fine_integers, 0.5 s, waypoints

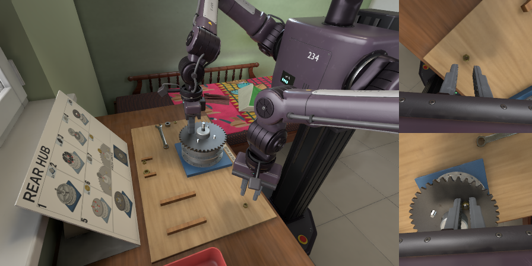R 457 -82 130, 0 -1 -100, -19 -98 1, 12. L 371 187 72, 0 0 -100, 69 -72 0, 24. Base. Camera 633 459 552, -28 -74 -61, -94 34 2
45683,-8207,13036,31202,-2955,22,1223,37114,18668,7244,29113,11737,-52,2414,0,0,0

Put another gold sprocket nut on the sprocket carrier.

45335,-8609,12959,25018,-18946,55,665,37125,18686,7228,29113,11737,-53,2414,12,2,0
